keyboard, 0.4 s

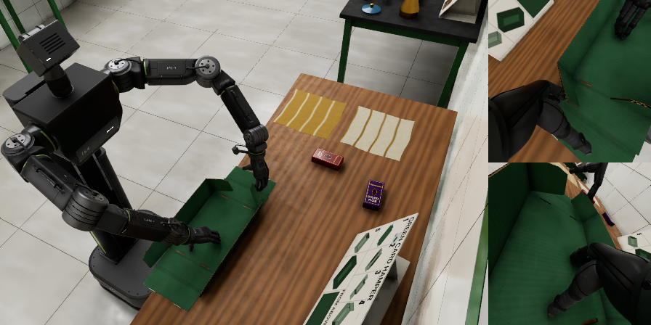R -231 1260 727, -1 100 -1, 88 1 48, 81, tips 13 -10 103, 17 89 104, 3 90 105, -10 90 102, -23 87 86. L -55 1201 964, -38 90 24, -48 -41 78, 81, tips 12 11 103, 17 -90 104, 3 -90 105, -10 -90 102, -23 -88 86. Base. Camera 2075, -5 75 66, 100 7 0

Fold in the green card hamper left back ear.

R> middle 0 -1 1 L> a31 r6 s23 k3 e8 j3
